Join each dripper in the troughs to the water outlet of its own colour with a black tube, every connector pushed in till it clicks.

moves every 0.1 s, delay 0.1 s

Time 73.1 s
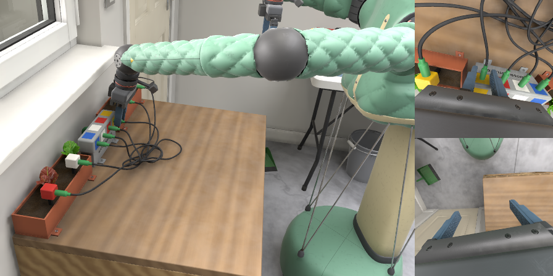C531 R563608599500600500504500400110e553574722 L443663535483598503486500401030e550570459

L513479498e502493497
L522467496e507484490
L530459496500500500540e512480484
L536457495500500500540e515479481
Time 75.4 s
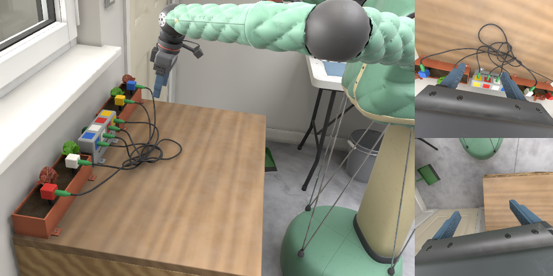C531 R563608599500600500504500400110e553574722 L476631530482598502486500401081e569550436

done
